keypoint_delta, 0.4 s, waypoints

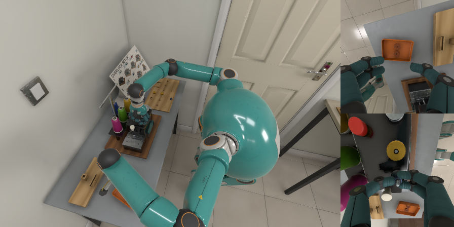R -141 761 599, -1 100 0, 97 1 -23, 4, tips 0 -12 129, 12 8 130, -12 9 130. L -176 748 250, -1 100 0, -87 0 50, 50, tips 0 34 131, 12 -33 132, -12 -33 132. Base. Camera 918, 3 75 66, 100 -4 0

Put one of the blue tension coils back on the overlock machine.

R500500499494500503506500501t500496500i500503500m500503500 L501499501503501496496501501t500500500i500500500m500500499 B500500500
